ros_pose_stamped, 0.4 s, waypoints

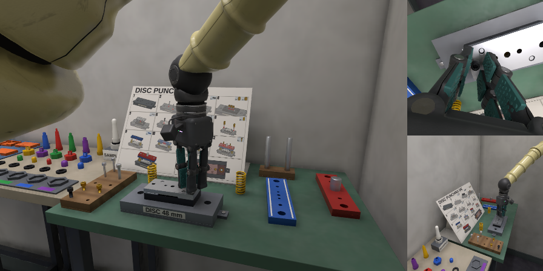R 541 -359 878, 0 0 -100, 73 69 0, 19. Base. Camera 21 -429 1114, 97 8 -24, 8 -100 0
pose: {position: {x: 0.5412, y: -0.3590, z: 0.8777}, orientation: {x: 0.396, y: 0.918, z: -0.002, w: 0.001}}
gripper: {position: 0.0187}
base: {forward: 0.0000, left: 0.0000, turn_left: 0.000}

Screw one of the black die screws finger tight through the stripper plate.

pose: {position: {x: 0.5411, y: -0.3582, z: 0.8775}, orientation: {x: 0.279, y: 0.960, z: -0.002, w: 0.001}}
gripper: {position: 0.0000}
